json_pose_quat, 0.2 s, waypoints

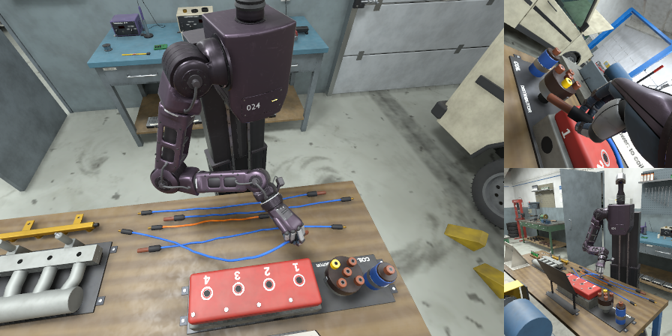R 381 -30 166, 40 -1 -92, 87 31 38, 12, tips 13 25 104, 20 50 105, 5 49 103, -8 36 47, -18 35 43. Base. Camera 561 -250 803, -57 28 -77, 44 90 -1
{"arm": {"position": [0.381, -0.030, 0.166], "rotation": [0.169, 0.576, 0.791, 0.117], "gripper": 0.012, "thumb": [0.013, 0.025, 0.104], "index": [0.020, 0.050, 0.105], "middle": [0.005, 0.049, 0.103], "ring": [-0.008, 0.036, 0.047], "little": [-0.018, 0.035, 0.043]}, "base": [0.000, 0.000, 0.000]}

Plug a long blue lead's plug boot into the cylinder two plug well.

{"arm": {"position": [0.382, -0.044, 0.179], "rotation": [0.238, 0.534, 0.805, 0.100], "gripper": 0.000, "thumb": [0.014, 0.041, 0.098], "index": [0.018, 0.041, 0.102], "middle": [0.005, 0.044, 0.101], "ring": [-0.008, 0.036, 0.046]}}
